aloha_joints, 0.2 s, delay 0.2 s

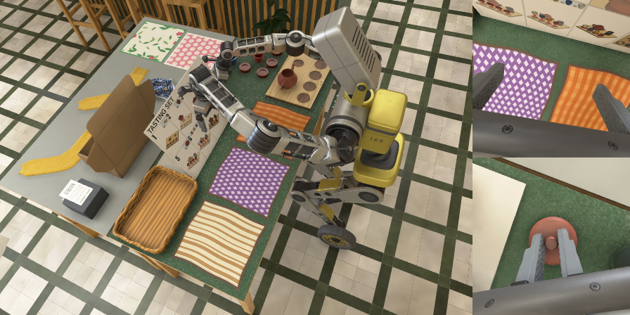R joints 96 4 -107 32 109 -64 -7, 678 -67 30, 32 21 -93, 55 -84 0, 18. L joints 131 29 -122 64 125 -98 27, 520 238 220, 0 0 -100, 0 -100 0, 110. Torso joints 238. Base. Camera 34 868 1186, 29 -44 -85, -91 -40 -10
[2.281, 0.510, -2.124, 1.116, 2.181, -1.707, 0.475, 1.00, 1.673, 0.069, -1.861, 0.566, 1.908, -1.122, -0.117, 0.16, 0.238, 0.000, 0.000, 0.000]

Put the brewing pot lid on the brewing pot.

[2.282, 0.510, -2.124, 1.117, 2.181, -1.707, 0.475, 1.00, 1.680, 0.076, -1.860, 0.578, 1.907, -1.125, -0.111, 0.10, 0.238, 0.000, 0.000, 0.000]
